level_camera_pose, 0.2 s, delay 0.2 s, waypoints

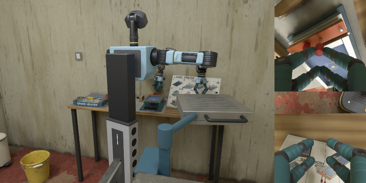R 491 396 1466, 0 100 0, -96 0 27, 21, tips 19 -18 131, 19 18 131, -19 18 131, -19 -18 131. L 182 442 1799, -18 97 -13, 69 4 -72, 8, tips 19 10 130, 19 -14 131, -19 -5 128, -19 5 128. Base. Camera 1426, 0 25 97, 100 2 0
R623599617500600500404500527021t500500500i500500500m500500500r500500500 L546611700482597487569504428008t500500500i500500500m500500500r500500500 B500500500

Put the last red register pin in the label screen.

R623599617499600501404499527020t500501500m500499500r500501500 L546612700482597487569504428000t500474484i500543467m500533473r500467474 B500499500
